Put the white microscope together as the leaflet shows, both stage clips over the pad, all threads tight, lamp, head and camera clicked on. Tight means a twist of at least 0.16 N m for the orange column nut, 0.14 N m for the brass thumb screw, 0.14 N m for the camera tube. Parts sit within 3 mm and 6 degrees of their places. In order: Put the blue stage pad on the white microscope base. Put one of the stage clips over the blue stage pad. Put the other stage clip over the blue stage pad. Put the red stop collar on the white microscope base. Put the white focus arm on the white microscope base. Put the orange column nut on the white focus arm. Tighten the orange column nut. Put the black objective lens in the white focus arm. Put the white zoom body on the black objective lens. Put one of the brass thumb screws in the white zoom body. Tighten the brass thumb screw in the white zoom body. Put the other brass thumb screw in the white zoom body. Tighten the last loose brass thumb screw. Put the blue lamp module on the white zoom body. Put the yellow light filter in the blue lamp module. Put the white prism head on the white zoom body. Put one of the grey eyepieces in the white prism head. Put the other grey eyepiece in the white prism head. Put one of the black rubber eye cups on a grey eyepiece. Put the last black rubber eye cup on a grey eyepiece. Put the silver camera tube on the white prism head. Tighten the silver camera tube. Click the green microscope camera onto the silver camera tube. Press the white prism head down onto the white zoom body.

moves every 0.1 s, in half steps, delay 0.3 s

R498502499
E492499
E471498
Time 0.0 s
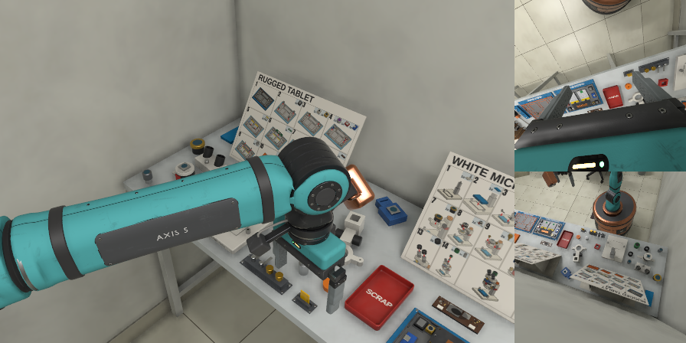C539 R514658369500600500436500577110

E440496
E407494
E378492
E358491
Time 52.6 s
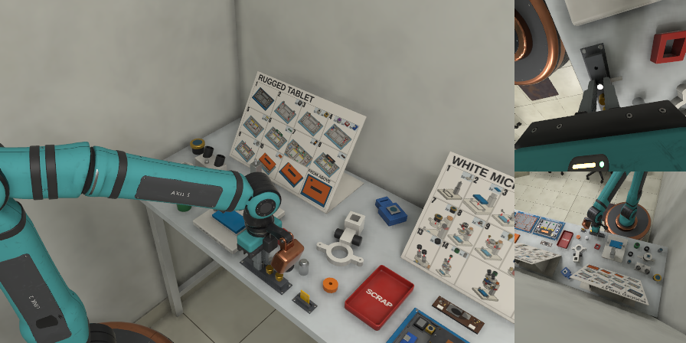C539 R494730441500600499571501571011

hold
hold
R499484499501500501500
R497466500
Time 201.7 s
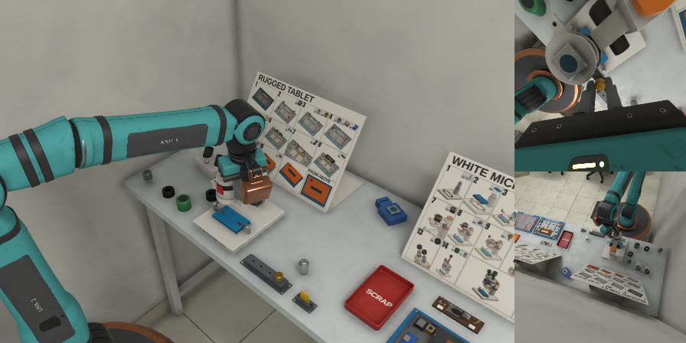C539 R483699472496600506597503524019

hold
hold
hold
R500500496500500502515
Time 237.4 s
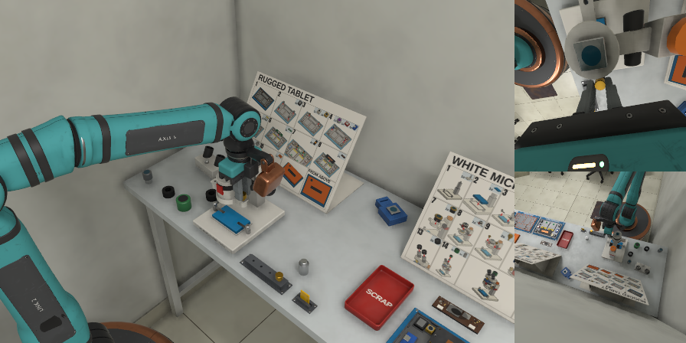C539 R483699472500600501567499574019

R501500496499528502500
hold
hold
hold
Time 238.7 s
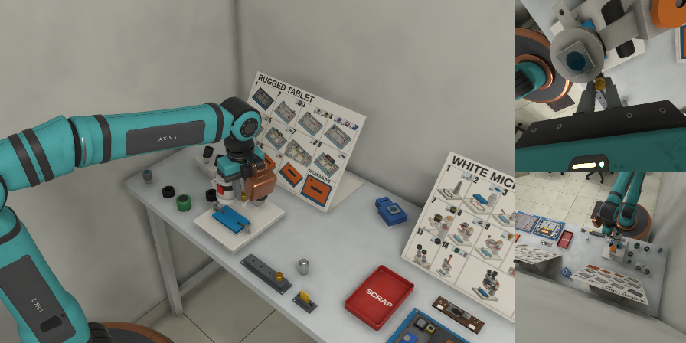C539 R483699472500600501587500549019

R500500496500538500500
R501500496500528500500
hold
R501500496
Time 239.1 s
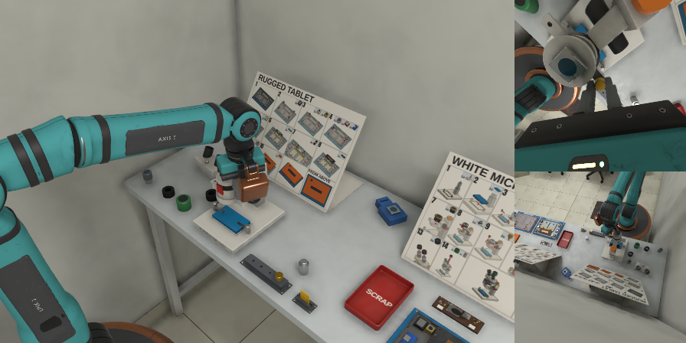C539 R483699472500600501596500528019

hold
hold
R501500496498498500515
R501500496498498500506
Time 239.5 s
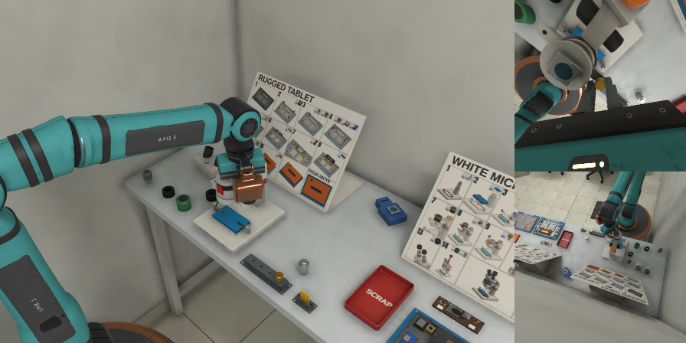C539 R483699472500600501598500522019

hold
R498500498500500500500
hold
hold
hold
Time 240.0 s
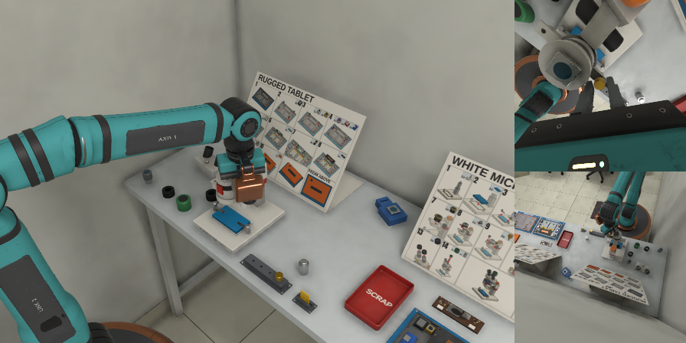C539 R483699472500600500597500522025

hold
R501498496
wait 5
R500500500
R498502500
hold
hold
hold
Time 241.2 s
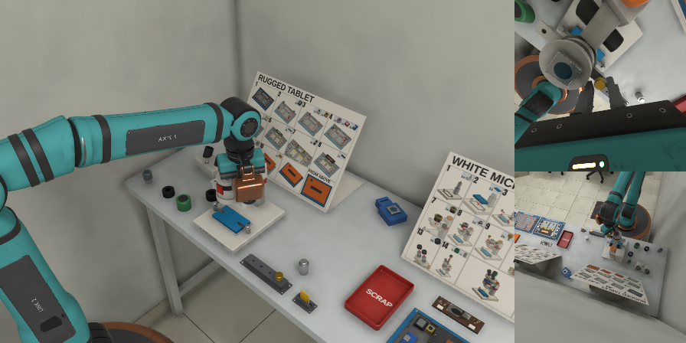C539 R483699472500600500597500522025

R500498498500488500500
R500498498500472500500
R500498498500448500500
R501500498500426500500
R499500497500412500500
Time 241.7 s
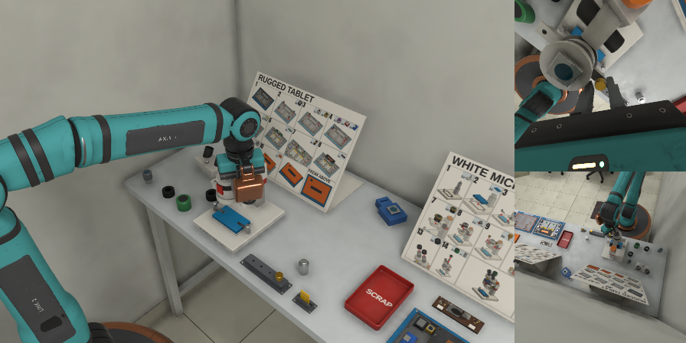C539 R483699472500600500597500525025

R499500497500406500500
R499498497503404499500
R500498497503408500500
R500498497502422499500
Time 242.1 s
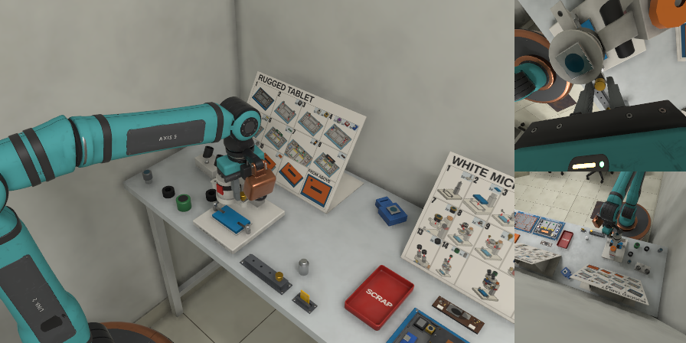C539 R483699472499600500578500562025

R501500497500442500500
R501500497500466500500
hold
hold
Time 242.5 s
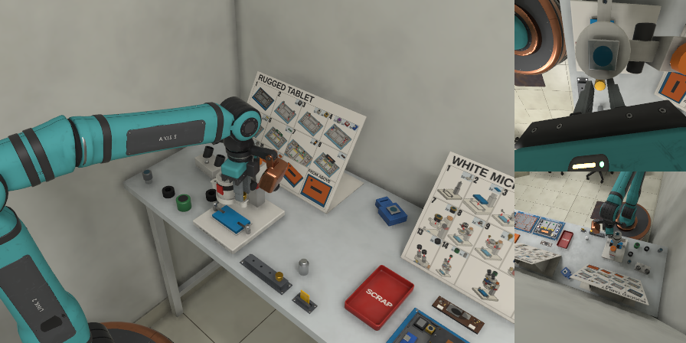C539 R483699472499600501543500590025

hold
hold
R499498496500500500494
hold
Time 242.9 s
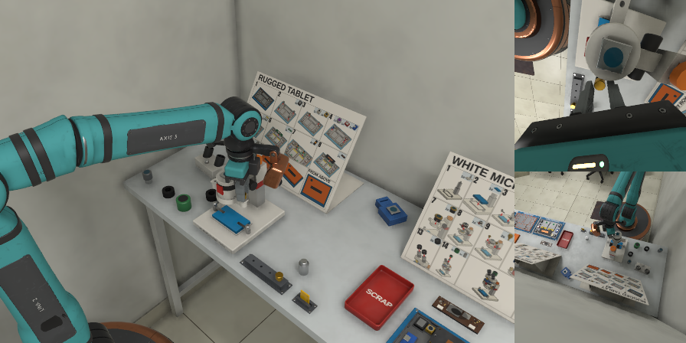C539 R484699472499600500529500596025

R499498498502500499494
hold
R499498498500500500494
hold
hold
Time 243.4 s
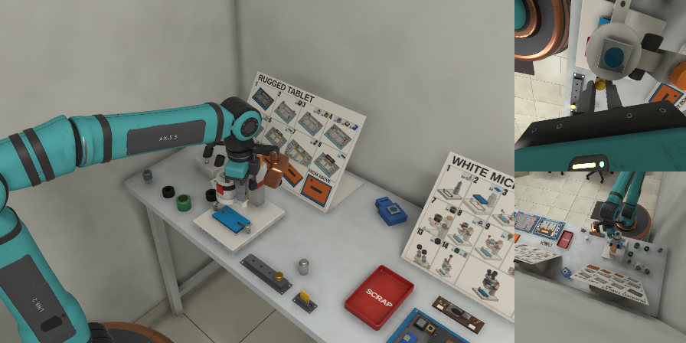C539 R483699472499600500529500596019

hold
R499500498500516500500
R499500498500532500500
R499500498500544500500
R499498498500548500500
R499498498500548500500
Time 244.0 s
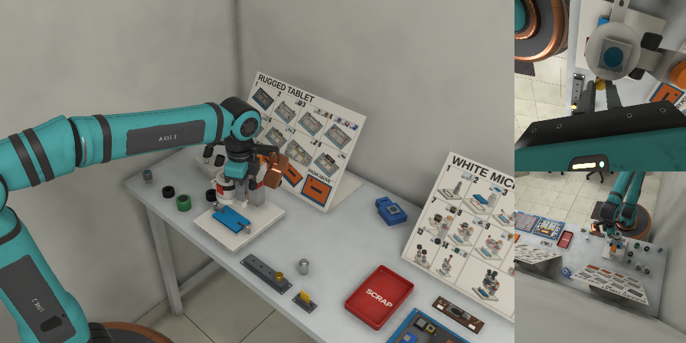C539 R483699472500600500532500595019

R499498498500546500500
R501498497500532500500
R500498497500518500500
hold
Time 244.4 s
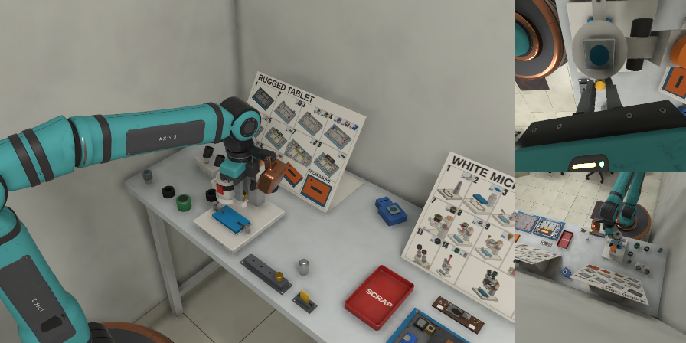C539 R483699472500600500559500581019

hold
hold
R500498497500516500500
R500498497500532500500
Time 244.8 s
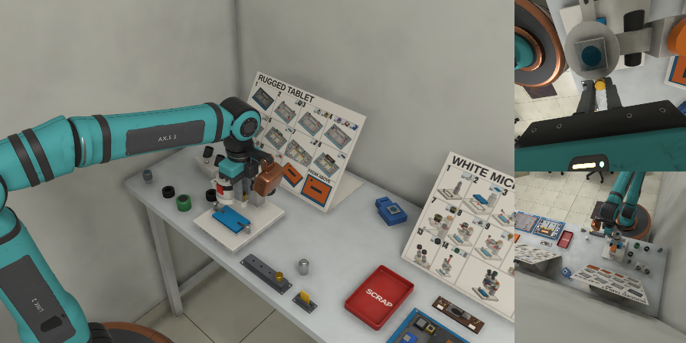C539 R483699472500600500565500576019

R500498497500544500500
R500498497500546500500
R500498497500548500500
R500498497500546500500
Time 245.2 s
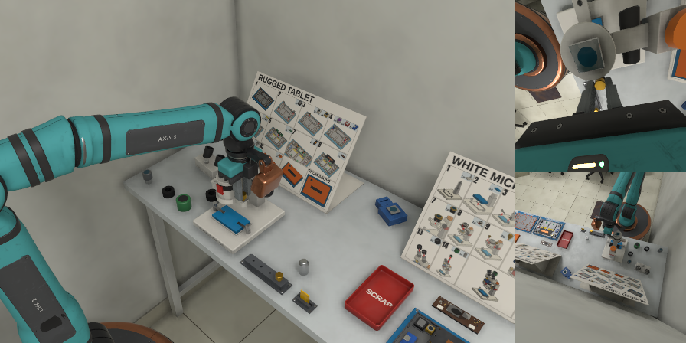C539 R483699472500600501575500566019

R499498497500532500500
R501498498500518500500
hold
hold
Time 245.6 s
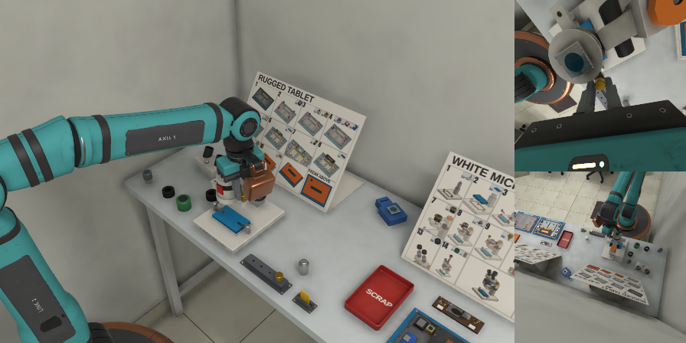C539 R483699472500600501588500547019

hold
R499498497500516500500
R499498497499530502500
R501498498499542502500
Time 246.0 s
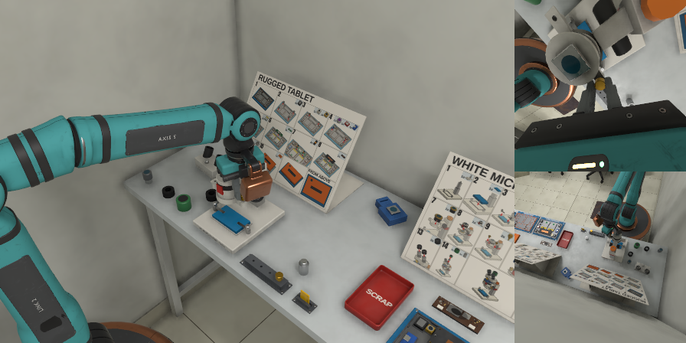C539 R483699472500600501590500543019

R501498498499546502500
R501498498500548500500
R500498498500546500500
R500498498502534500500
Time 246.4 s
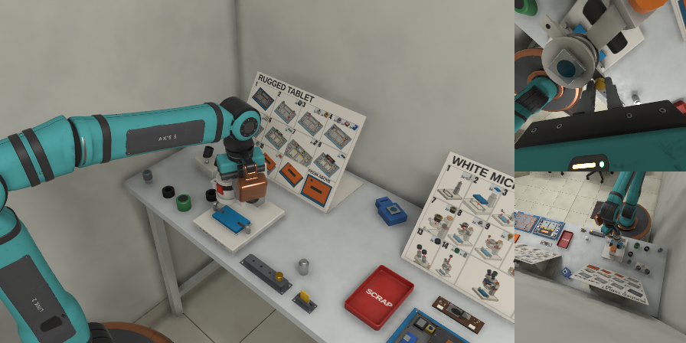C539 R483699472500600500596500527019

hold
hold
R500498496
hold
